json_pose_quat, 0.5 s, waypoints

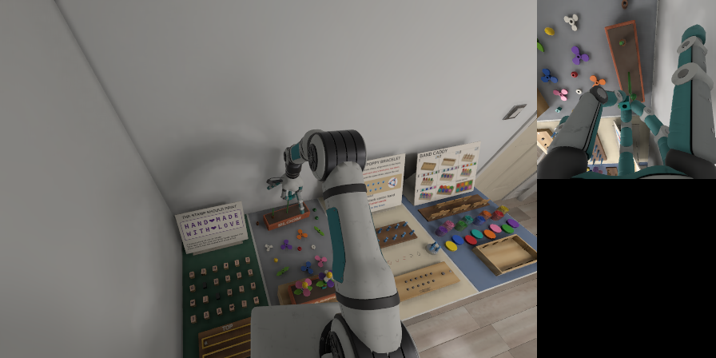R 676 47 197, 0 0 -100, 69 -73 0, 14, tips 0 -15 146, 104 -34 137, 9 12 146, -9 12 147, -98 -32 140. Base. Camera 24 183 1009, 69 -4 -73, -5 -100 0
{"arm": {"position": [0.676, 0.047, 0.197], "rotation": [0.000, -0.929, -0.370, -0.001], "gripper": 0.014, "thumb": [0.000, -0.015, 0.146], "index": [0.104, -0.034, 0.137], "middle": [0.009, 0.012, 0.146], "ring": [-0.009, 0.012, 0.147], "little": [-0.098, -0.032, 0.140]}, "base": [0.000, 0.000, 0.000]}

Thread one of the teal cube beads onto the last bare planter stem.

{"arm": {"position": [0.684, 0.053, 0.192], "rotation": [0.000, -0.929, -0.370, -0.002], "gripper": 0.000, "thumb": [0.000, -0.012, 0.145], "index": [0.105, -0.034, 0.136], "middle": [0.007, 0.011, 0.146], "ring": [-0.007, 0.008, 0.145], "little": [-0.097, -0.032, 0.141]}}
